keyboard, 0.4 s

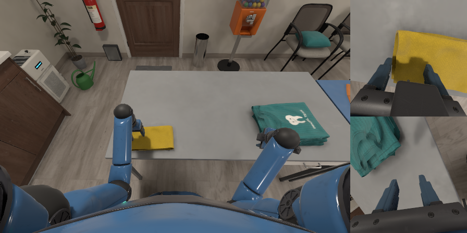R 430 655 297, 20 91 37, -31 42 -85, 44. L -220 722 369, 2 100 4, 100 -2 2, 70. Base. Head 0 56. Camera 1565, 0 83 56, 100 0 0

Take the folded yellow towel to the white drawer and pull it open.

L> d14 f13 w1 k2 j1
